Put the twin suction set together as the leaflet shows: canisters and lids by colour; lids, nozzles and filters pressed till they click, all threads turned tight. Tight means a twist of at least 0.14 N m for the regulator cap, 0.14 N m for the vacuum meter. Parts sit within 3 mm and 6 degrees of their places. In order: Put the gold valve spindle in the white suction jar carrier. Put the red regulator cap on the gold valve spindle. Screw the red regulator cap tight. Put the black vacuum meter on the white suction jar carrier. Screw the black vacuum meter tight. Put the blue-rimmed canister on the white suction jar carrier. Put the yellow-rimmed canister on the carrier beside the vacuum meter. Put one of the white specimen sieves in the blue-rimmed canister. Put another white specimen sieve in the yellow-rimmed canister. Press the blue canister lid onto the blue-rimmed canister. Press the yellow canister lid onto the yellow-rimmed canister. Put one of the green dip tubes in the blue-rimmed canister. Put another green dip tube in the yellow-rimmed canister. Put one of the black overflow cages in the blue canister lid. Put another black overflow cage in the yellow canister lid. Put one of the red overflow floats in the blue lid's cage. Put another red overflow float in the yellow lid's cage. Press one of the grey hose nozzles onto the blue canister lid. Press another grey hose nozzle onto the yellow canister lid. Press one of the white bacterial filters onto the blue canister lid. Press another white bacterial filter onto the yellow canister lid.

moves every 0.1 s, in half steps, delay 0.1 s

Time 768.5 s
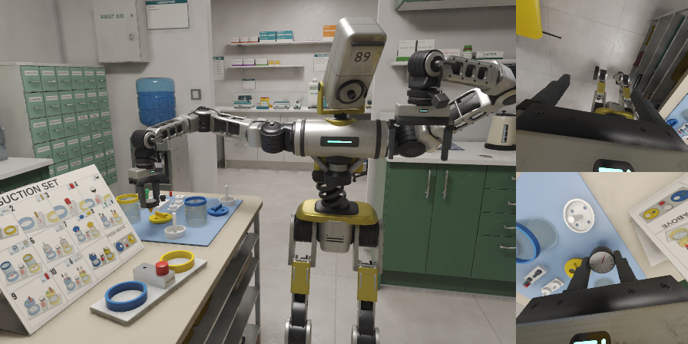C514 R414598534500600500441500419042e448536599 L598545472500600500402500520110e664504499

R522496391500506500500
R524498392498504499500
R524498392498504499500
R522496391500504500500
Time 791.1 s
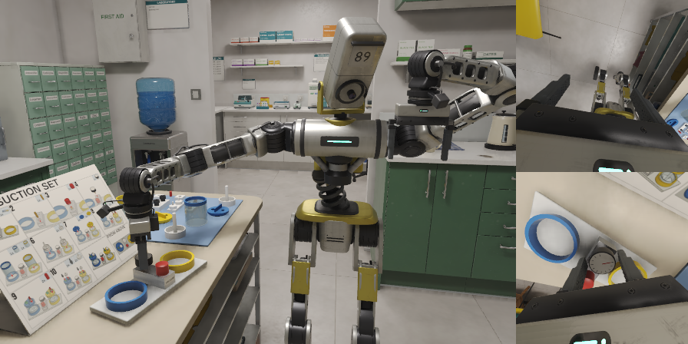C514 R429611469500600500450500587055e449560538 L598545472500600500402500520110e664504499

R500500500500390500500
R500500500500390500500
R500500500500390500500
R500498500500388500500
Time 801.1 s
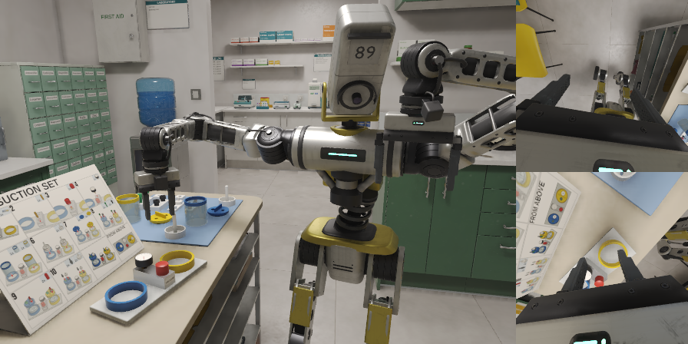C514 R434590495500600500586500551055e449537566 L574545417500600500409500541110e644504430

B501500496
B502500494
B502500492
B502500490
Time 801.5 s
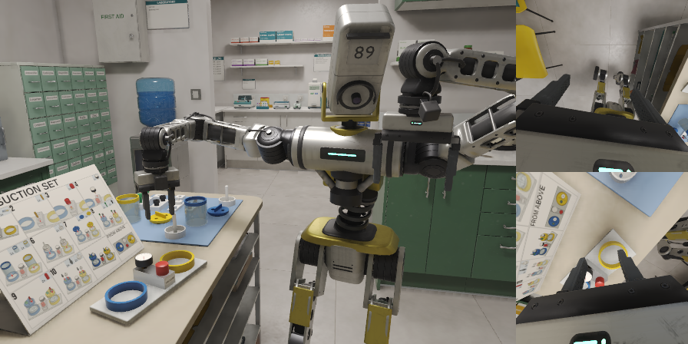C514 R433590497500600500587500550055e450537567 L572545417500600500409500542110e642504428

B503500489
B503500488
B503500486
B503500485
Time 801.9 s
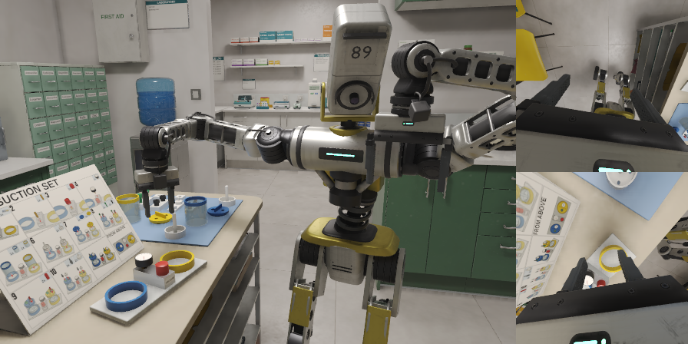C514 R432590501500600500589500546055e451537570 L568545416500600500411500546110e639504424

B504500484
B504500484
B504500483
B504500483
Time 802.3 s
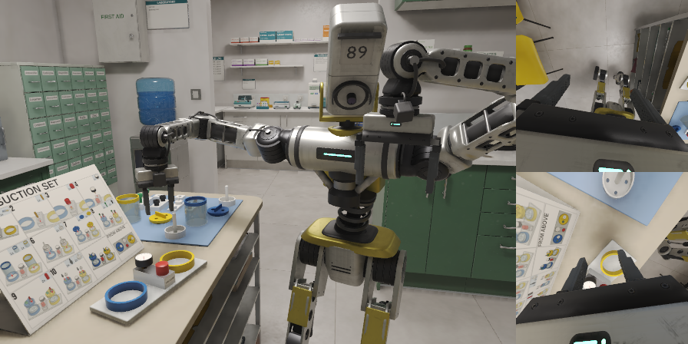C514 R431590506500600500591500542055e453537574 L563545414500600500413500550110e633504420

B504500482
B504500482
B505500482
B505500483
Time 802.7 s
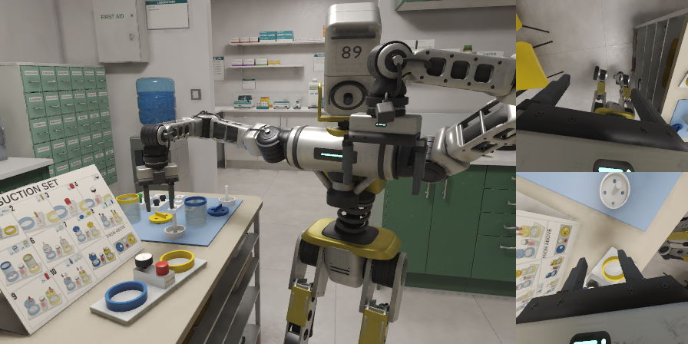C514 R429590512500600500593500537055e456537579 L556545413500600500417500555110e627504415

B504500483
B504500483
B504500484
B503499485
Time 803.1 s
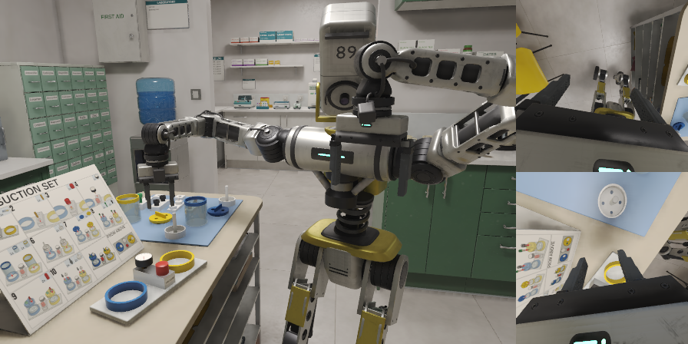C514 R429590517500600500595500533055e458537583 L550545413500600500419500559110e621504410

B503499486
B503500487
B503501488
B502500490
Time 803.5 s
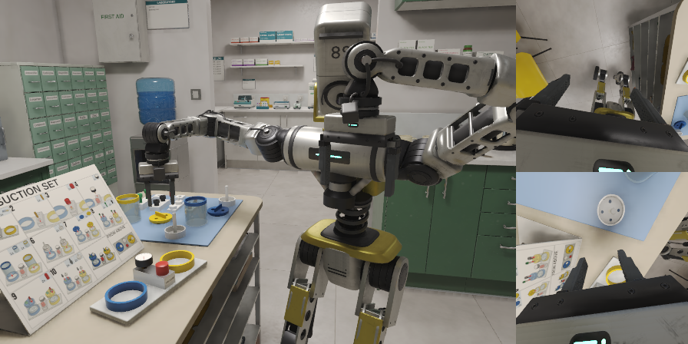C514 R428590522500600500596500528055e460537586 L545545412500600500422500562110e616504407

B502500491
B502500493
B502500494
B501500496
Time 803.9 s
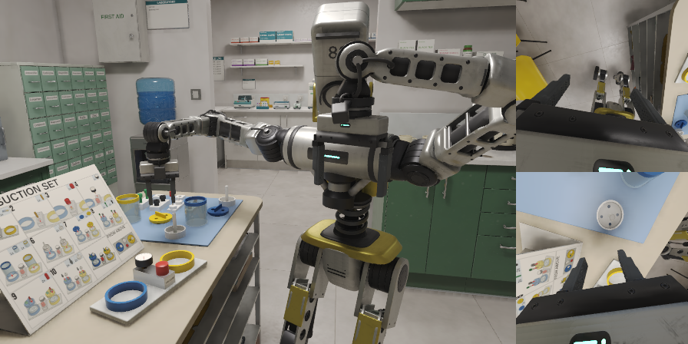C514 R428590524500600500596500527055e461537588 L543545412500600500423500564110e613504406

hold
hold
B500500499
hold
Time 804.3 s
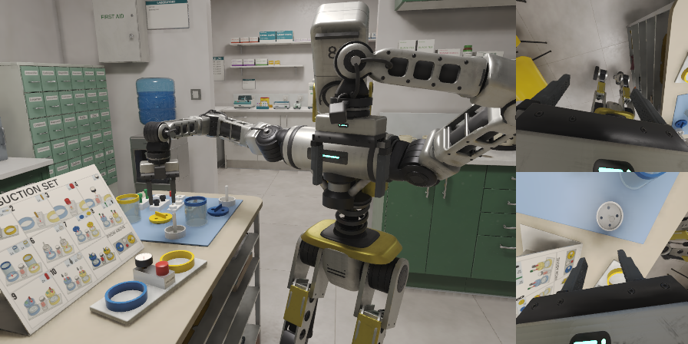C514 R428590525500600500596500526055e462537588 L542545412500600500423500564110e613504405

B501500498
B501500498
B501500497
B501500496
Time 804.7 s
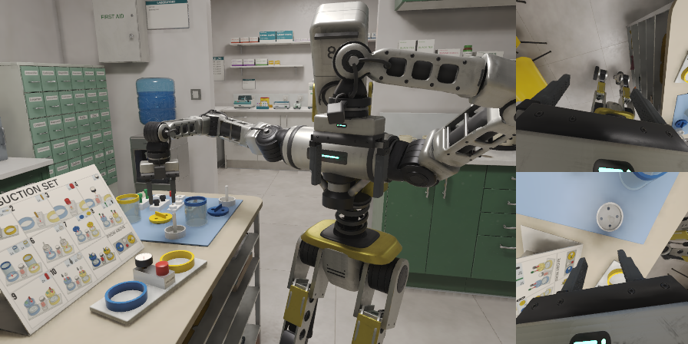C514 R428590525500600500597500526055e462537589 L542545412500600500423500564110e612504405

B501500496
B501500496
B501500495
B501500494
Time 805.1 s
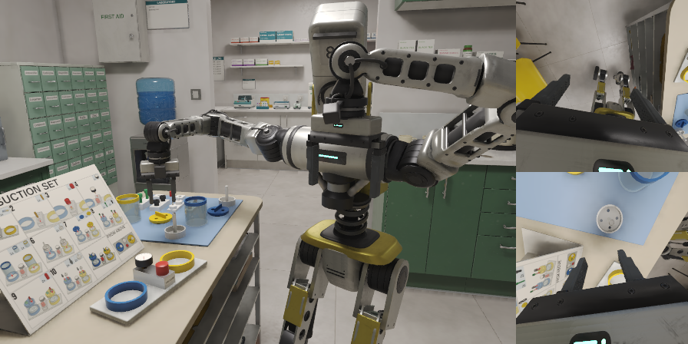C514 R428590527500600500597500524055e463537590 L540545412500600500424500566110e610504404

B501500494
B502500493
B502500493
B502500493
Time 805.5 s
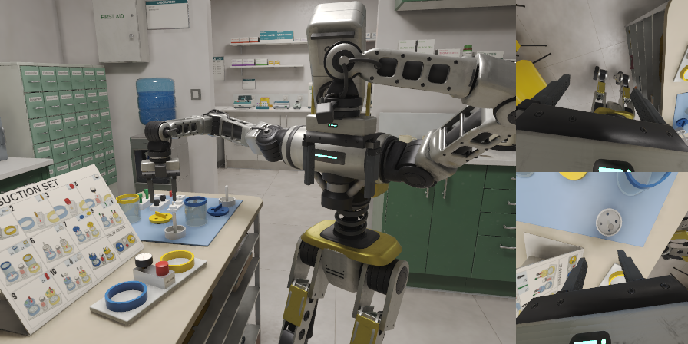C514 R428590529500600500597500522055e464537591 L538545412500600500426500567110e608504402

B501500493
B502500492
B502500491
B502500491
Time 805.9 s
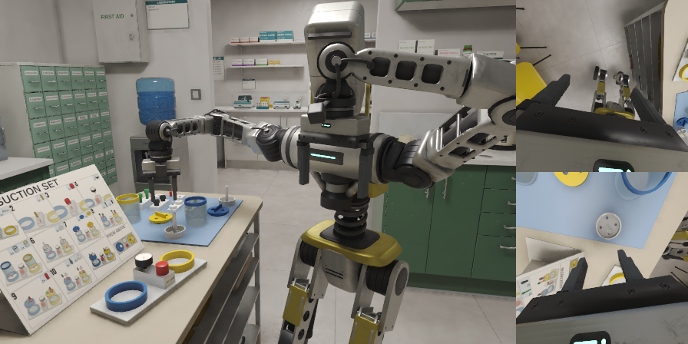C514 R428590532500600500598500520055e465537593 L534545412500600500427500569110e605504401

B502500491
B502500491
B502500491
B502500491
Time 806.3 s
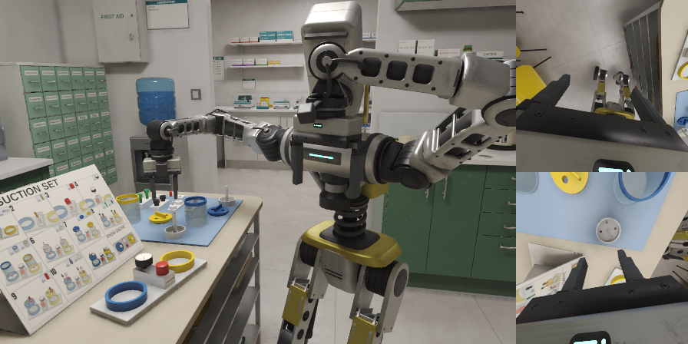C514 R428590535500600500599500517055e467537595 L531545412500600500429500571110e601504399

B502500491
B502500491
B502500491
B503500491
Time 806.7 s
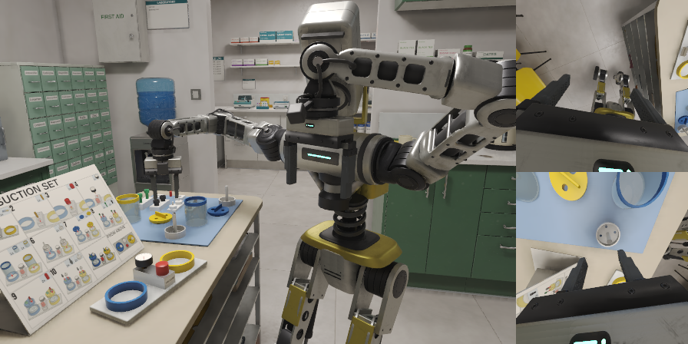C514 R428590538500600500599500515055e469537597 L528545413500600500431500572110e598504398

B503500491
B502500491
B501500492
B502500492
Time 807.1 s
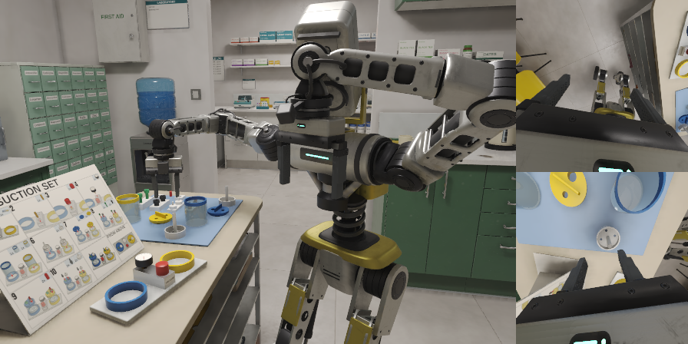C514 R428590541500600500599500512055e470537599 L525545413500600500433500574110e594504396

B502500492
B502500492
B502500493
B502500494
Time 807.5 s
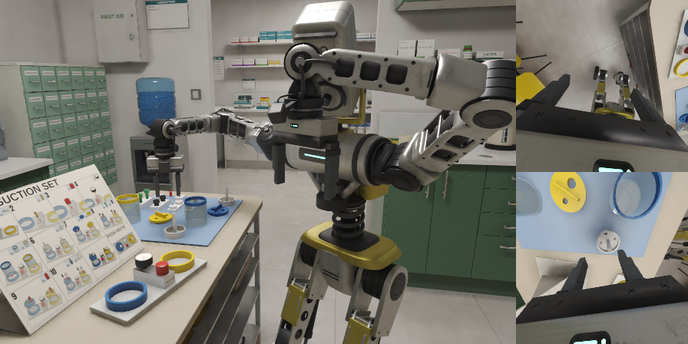C514 R428590543500600500600500510055e472537600 L523545413500600500435500576110e591504395

B501500494
B501500494
B501500494
B501500495
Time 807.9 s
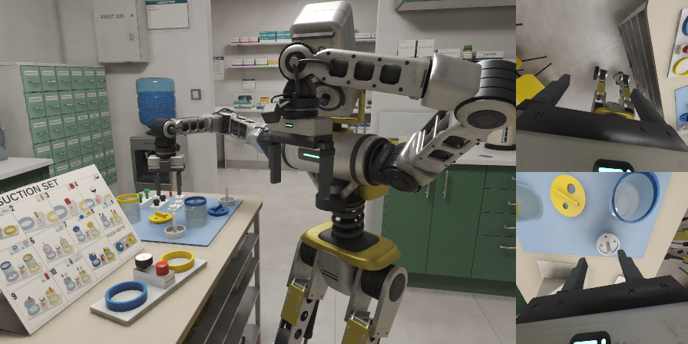C514 R428590545500600500600500508055e473537601 L520545413500600500436500577110e589504394

B501500496
B501500496
hold
B501500498
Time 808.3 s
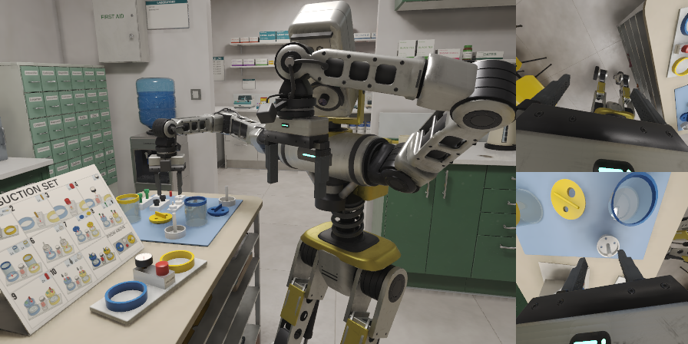C514 R428590546500600500600500507055e474537602 L519545414500600500437500578110e587504393

B501500498
hold
hold
B501500495
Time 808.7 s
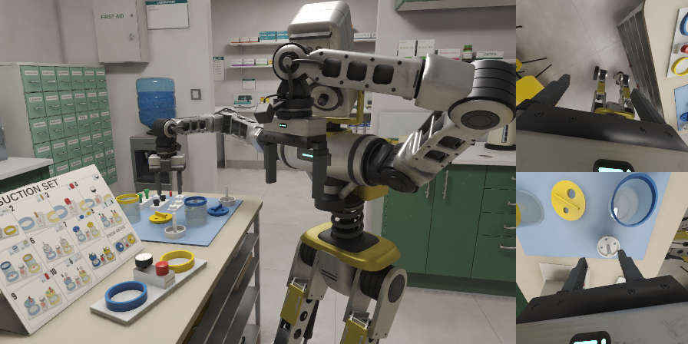C514 R429590547500600500600500507055e474537602 L519545414500600500437500578110e587504393

B504500482
B508499467
R499500502 L496500500 B510499460
B508500465
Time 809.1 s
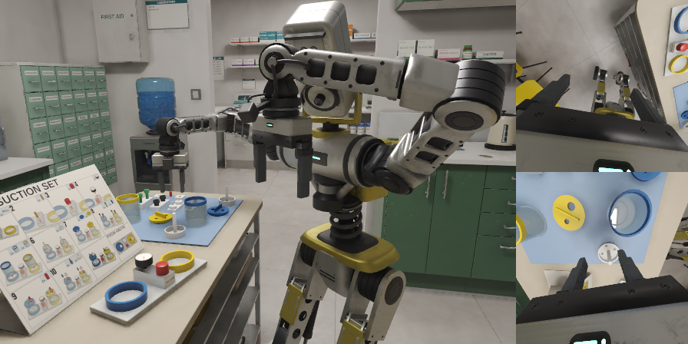C514 R430590556500600500600500499055e480537607 L509545416500600500444500583110e575504390

L500500500 B504500482
R501498498 L505500498
hold
hold
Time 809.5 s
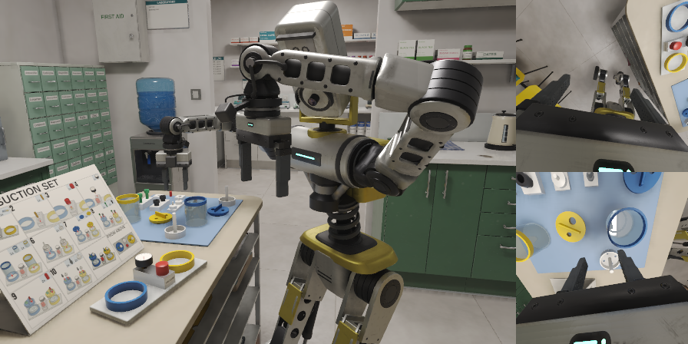C514 R431590559500600500600500495055e482537609 L505545417500600500446500584110e571504389

hold
R521500508500496500540
R544502519500492500540
R562504527500490500534
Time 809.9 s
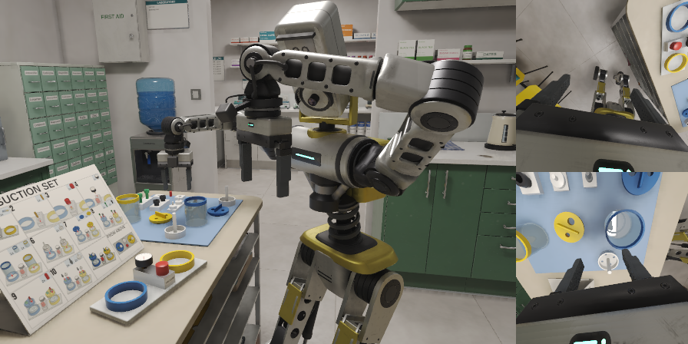C514 R437590561500600500600500499095e487534611 L505545417500600500446500584110e571504389

R567508527498488499500
R550516521498490499500
R527520513
R509516504
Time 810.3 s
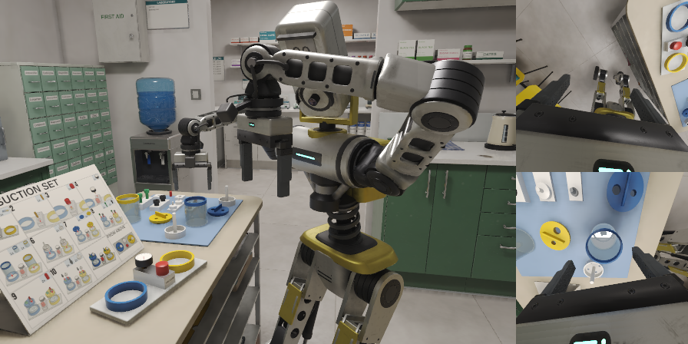C514 R446593565500600500600500505104e498527613 L505545417500600500446500584110e571504389

hold
hold
hold
R500526500
R500552500
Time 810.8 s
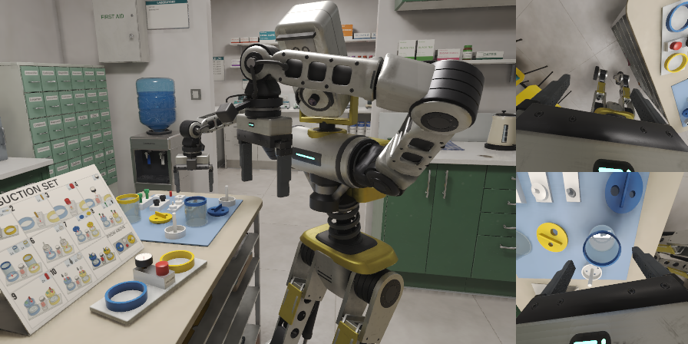C514 R446594565500600500600500505104e498527613 L505545417500600500446500584110e571504389

R502560501
R502552501
R500532500
R500510500
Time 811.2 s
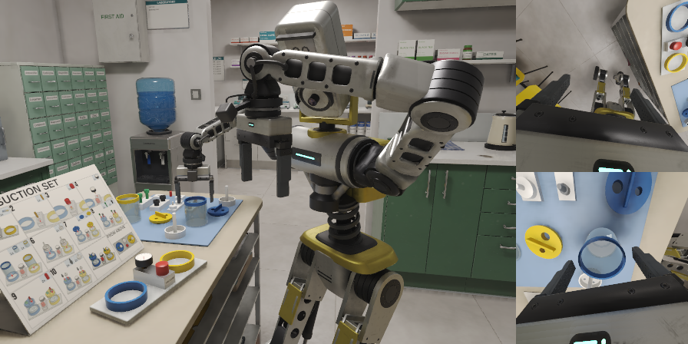C514 R446606565500600500600500505104e495528613 L505545417500600500446500584110e571504389

hold
R500498500500498500460
R500500500500498500460
R500500500500500500460
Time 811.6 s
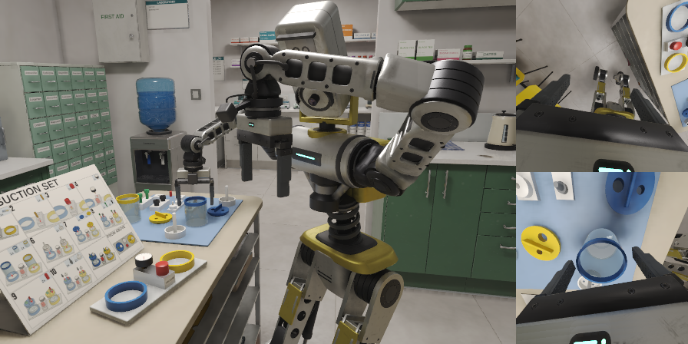C514 R446606565500600500600500506079e495528613 L505545417500600500446500584110e571504389

R500500500500500500490
R500500500500500500490
R500500500500500500490
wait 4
R500488500
R501472498e509504504
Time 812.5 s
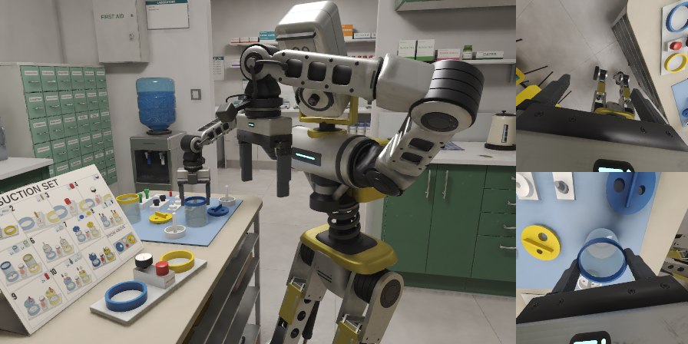C514 R446605565500600500600500505078e495528613 L505545417500600500446500584110e571504389

R501442494
R501416487500496500500
R505408467500490500500
R507418443500484500500
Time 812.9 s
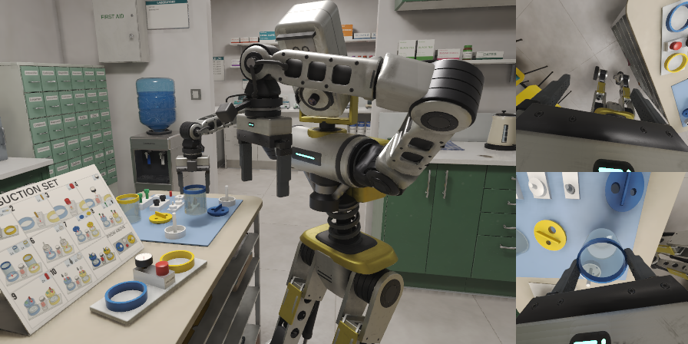C514 R446590562500600500600500509078e497528613 L505545417500600500446500584110e571504389

R508450417500476500500
R507478400500470500500
R503494391501466498500
R496498390500466500500
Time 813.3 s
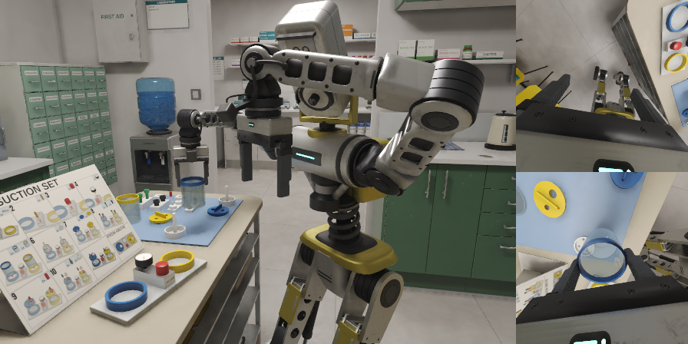C514 R448583542500600501596500529078e477541607 L505545417500600500446500584110e571504389

R491500392498468499500e383598401
R487500390498468499500e402566394
R483498390500466500500e417528390
R480498391499466502500e434500401
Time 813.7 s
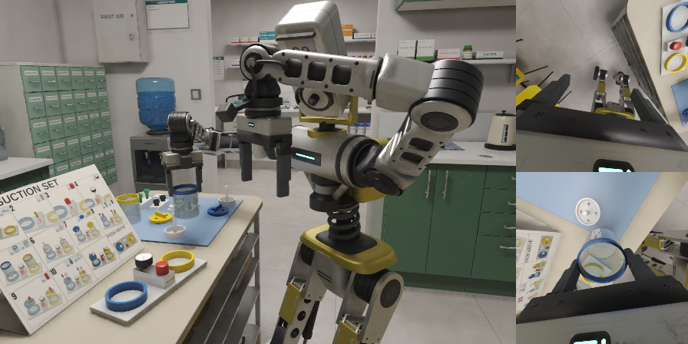C514 R445582519501600501586499551078e455556585 L505545417500600500446500584110e571504389

R479498393499466502500e447482406
R478498392498466499500e457470409
R476498391498466499500e465458411
R472498394497466501500e473454412
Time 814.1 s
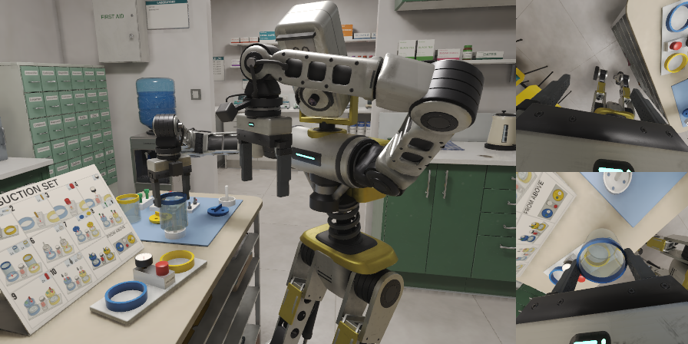C514 R440582496501600501570499571078e445550564 L505545417500600500446500584110e571504389

R471498396497468501500e482454412 Le500500500
R470498395497468501500e488466404
R468500394497466501500e495482403
R468500394498466499500
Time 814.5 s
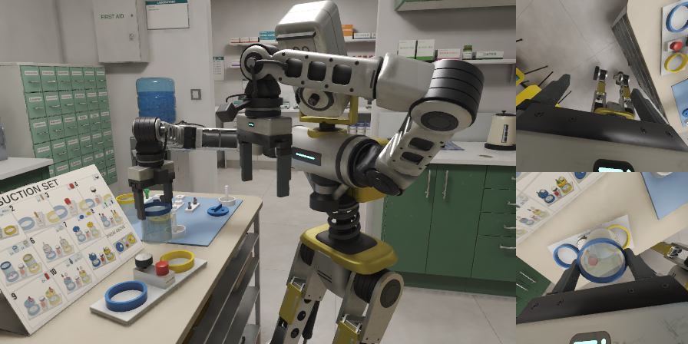C514 R433582471500600501548499588078e442542543 L505546417500600500446500584110e571504389

R468502394498466499500
R467508396497468501500
R468526403497470501500
R471544416497472501500
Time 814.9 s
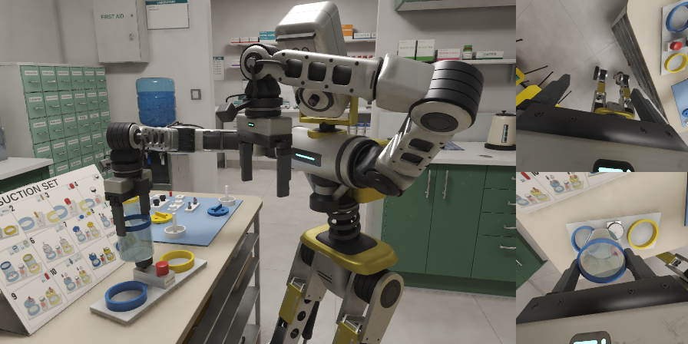C514 R427585450501600501527499596078e446541520 L505545417500600500446500584110e571504389

R482560445497482501500
R490560473497492501500
R494540493
R498516499
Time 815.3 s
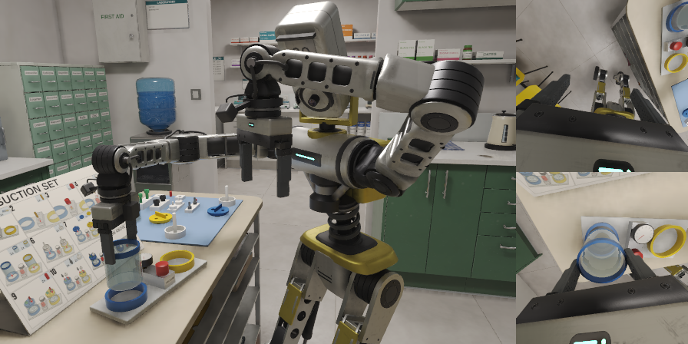C514 R425594445500600500521500598078e449546512 L505545417500600500446500584110e571504389

hold
hold
R499512502501500498500
R499522502
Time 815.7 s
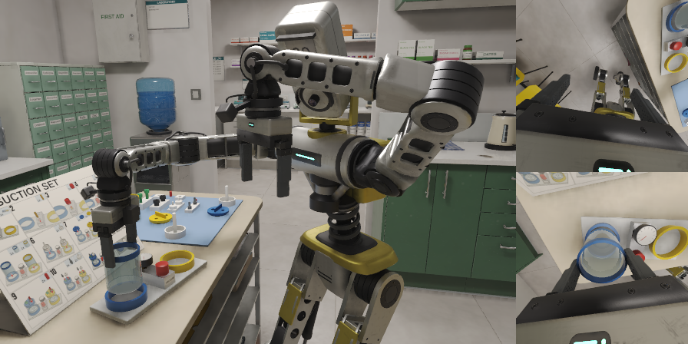C514 R425596445501600500521500598078e449546512 L505545417500600500446500584110e571504389

R500522500
R500516500
R500514500
R500512500
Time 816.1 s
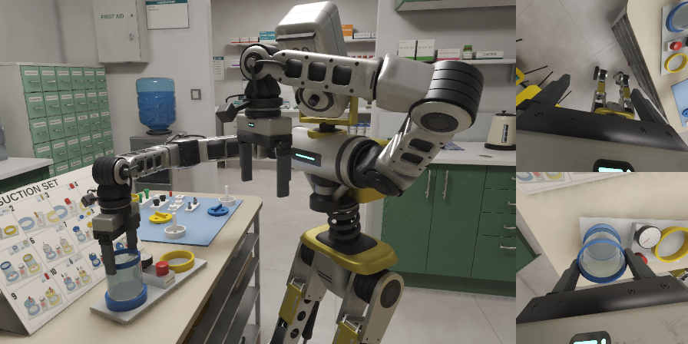C514 R425600445501600500521500598078e449548512 L505545417500600500446500584110e571504389

R500508500
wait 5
R500498500
hold
R500498500
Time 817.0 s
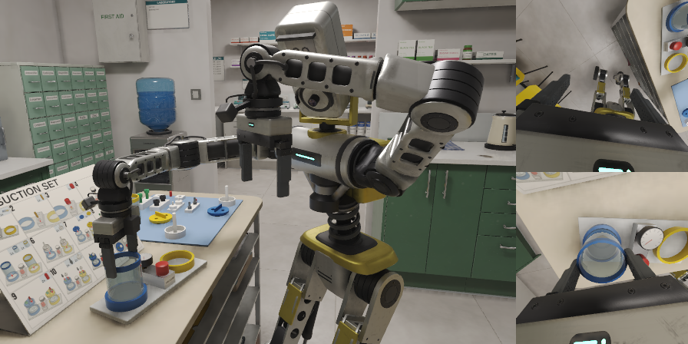C514 R425600445501600500521500598078e449549512 L505545417500600500446500584110e571504389

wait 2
R500512500
R500524500
R500524500
R500512500
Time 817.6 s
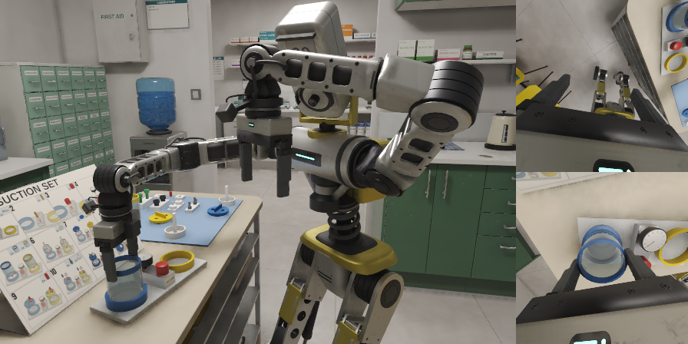C514 R425604445501600500521500598078e449551512 L505545417500600500446500584110e571504389

R502504501
R502502501
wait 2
R500502500501500498518
hold
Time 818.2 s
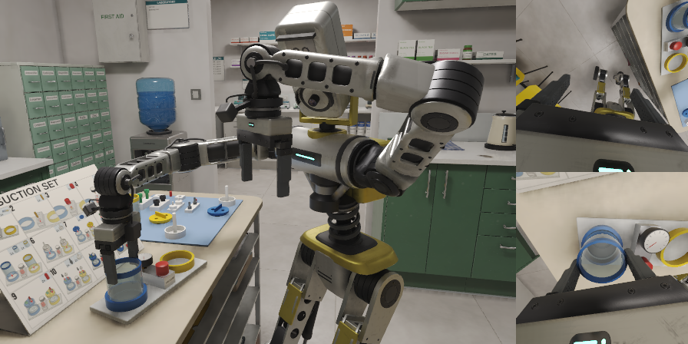C514 R425604445501600500521500598086e449551512 L505545417500600500446500584110e571504389

hold
hold
R500486500
R500460500
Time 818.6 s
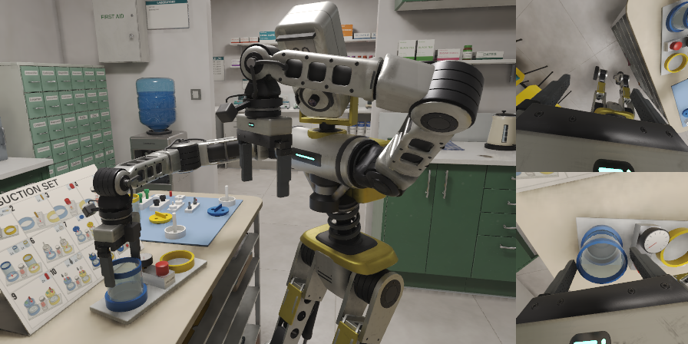C514 R425604445501600501521499598096e449551512 L505545417500600500446500584110e571504389

R499442513
R493436539499498502500
R487446569500496500508
R484464594500494500500
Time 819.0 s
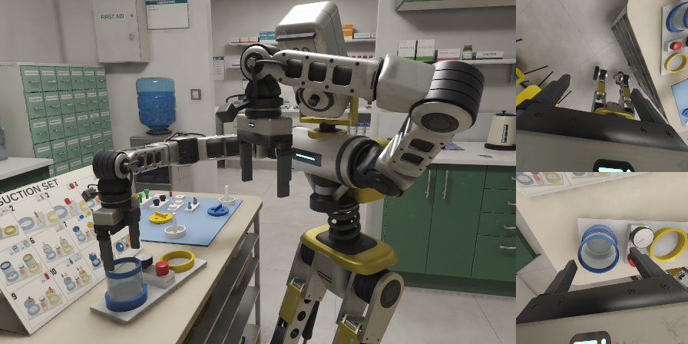C514 R424593450500600500520500598097e446545520 L505545417500600500446500584110e571504389

R482480609500494500500
R480486612500494500500
R478486613501494498500
R478486613501494498500
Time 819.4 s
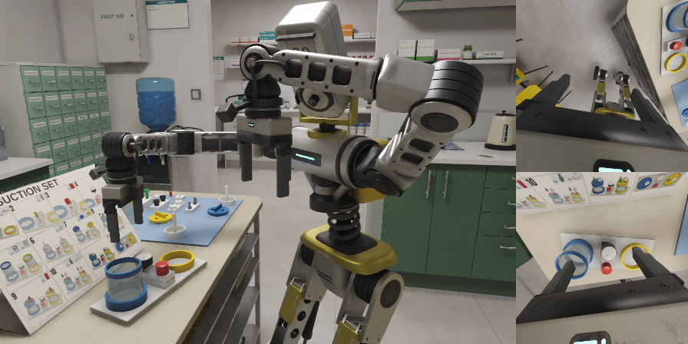C514 R419588476500600500515500599104e442545543 L505545417500600500446500584110e571504389

R474486612501494498500
R472486611500492500500
R471486610500492500500
R471486610501494498500
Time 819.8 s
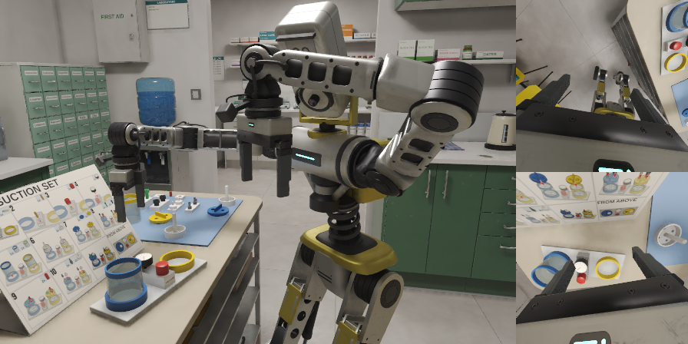C514 R414585497500600500511500599104e445545563 L505545417500600500446500584110e571504389

R469486609503494499500
R464486609502494501500
R461486607500494500500
R461486607500494500500
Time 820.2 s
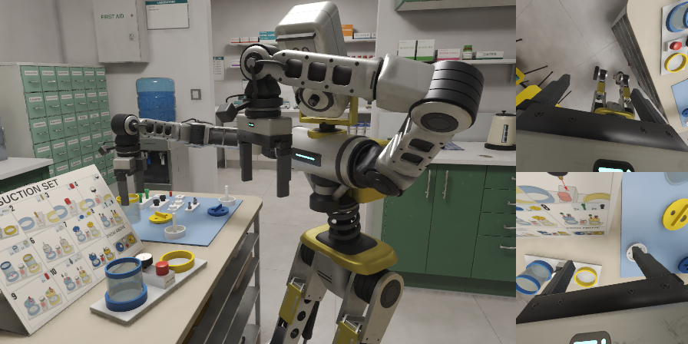C514 R406582523500600500505500600104e450544577 L505545417500600500446500584110e571504389

R457486606500494500500
R455486605502494501500
R453486604502494501500
R451486601500494500500
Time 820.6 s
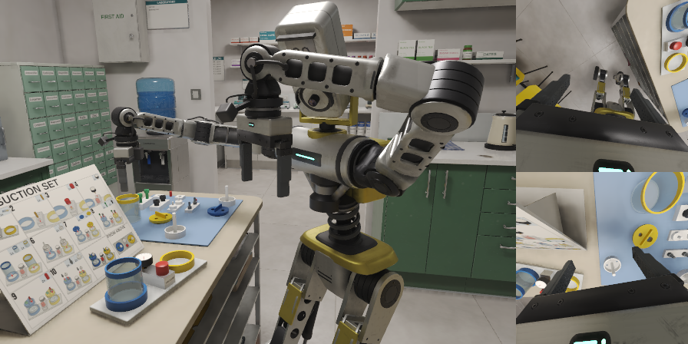C514 R398579543500600500501500600104e454544584 L505545417500600500446500584110e571504389

R448494601500494500500e505488504
R449506600502494501500
R453530591502496501500
R459562573502496501500
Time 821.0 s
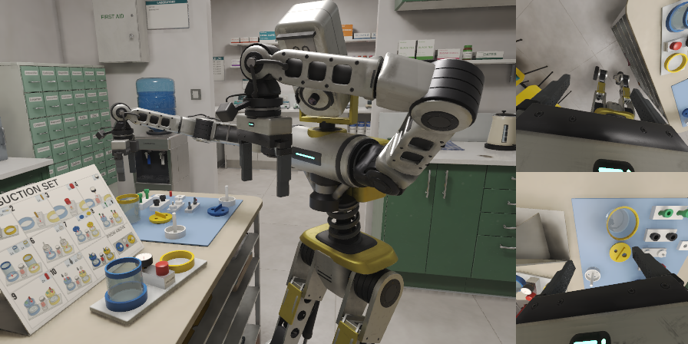C514 R388579564501600500497500600104e454542584 L505545417500600500446500584110e571504389

R469580552
R484580525501498503500
R494560508
R499528502
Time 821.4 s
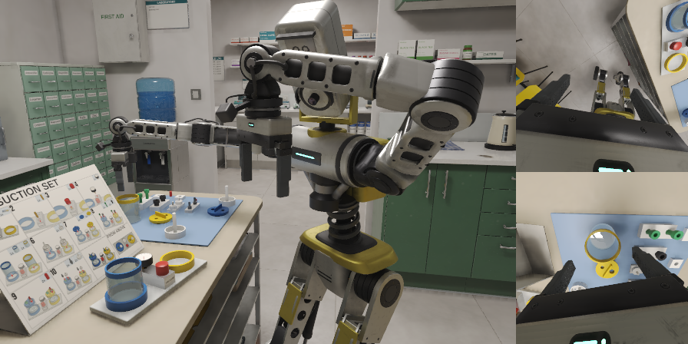C514 R382595574500600500495500600104e454547583 L505545417500600500446500584110e571504389

hold
hold
hold
R500520500
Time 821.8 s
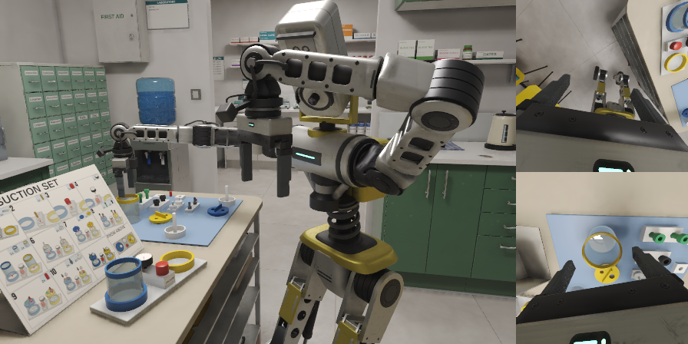C514 R382596574500600500495500600104e454547584 L505545417500600500446500584110e571504389

R500540500
R500548500
R500542500
R500526500
